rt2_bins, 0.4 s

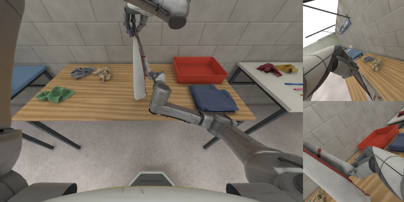R 670 10 254, 70 63 -34, 67 -74 0, 0, tips 17 43 135, 25 54 136, 7 55 137, -11 52 131. L 675 80 483, 31 33 -89, -27 -87 -42, 0, tips 17 -43 135, 25 -53 135, 4 -50 135, -12 -51 131. Base. Head 0 49. Camera 134 -1 622, 66 0 -75, 0 -100 0

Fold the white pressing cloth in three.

0 120 111 137 104 130 141 255 128 128 128 128 128 128 128 128 128 128 128 128 120 136 124 127 128 99 254 128 128 128 128 128 128 128 128 128 128 128 128 128 128 128 128 128
